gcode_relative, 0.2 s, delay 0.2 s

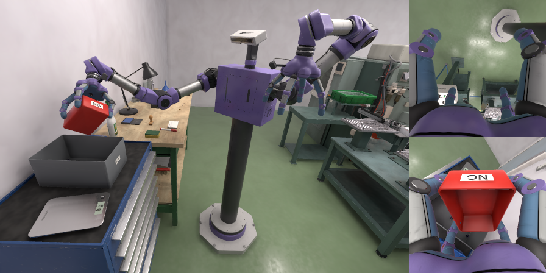R 842 -305 282, 52 60 -61, 76 -65 0, 155, tips 0 -89 179, 84 1 179, 2 85 180, -86 -1 179. L 329 363 386, 0 0 -100, 0 -100 0, 195, tips 0 110 179, 110 0 179, 0 -110 179, -110 0 179. Camera 1136 573 610, -70 -55 -46, -64 77 5

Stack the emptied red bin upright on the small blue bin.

T1 G91 G1 X-12.7 Y-41.8 Z-14.0 A-9.2 B2.3 C4.2 S139.7
